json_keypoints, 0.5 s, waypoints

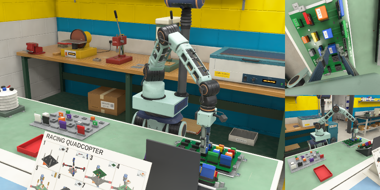R 357 439 63, 0 0 -100, 100 1 0, 27. Base. Camera 1628 828 744, -83 -47 -32, -50 87 2
{"arm": {"points": [357.7, 438.3, 183.0, 333.9, 438.2, 63.1, 380.6, 438.9, 62.9]}, "base": [0.0, 0.0, 0.000]}

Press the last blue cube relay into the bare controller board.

{"arm": {"points": [358.8, 439.0, 184.0, 327.5, 437.4, 64.1, 389.4, 438.2, 63.9]}, "base": [-0.1, -0.1, 0.000]}
